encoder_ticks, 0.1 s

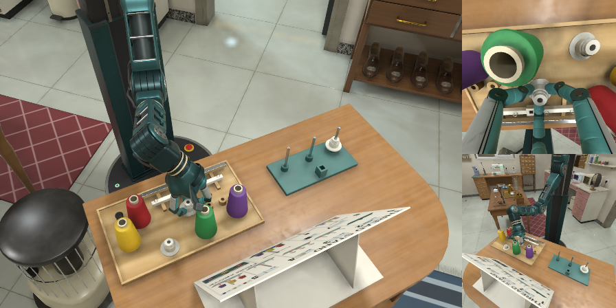R joints 27 33 79 38 -96 116, 551 -160 54, 1 0 -100, -68 -73 0, 22, tips 0 -18 152, 18 10 152, -16 9 151. Torso joints 673. Camera 1064 -415 950, -50 38 -77, 59 81 1
2351,2424,2945,2485,952,3370,22,0,-18,152,18,10,152,-16,9,151,673

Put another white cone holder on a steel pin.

2326,2433,3022,2485,897,3442,7,0,-3,145,-1,-1,141,1,0,141,673
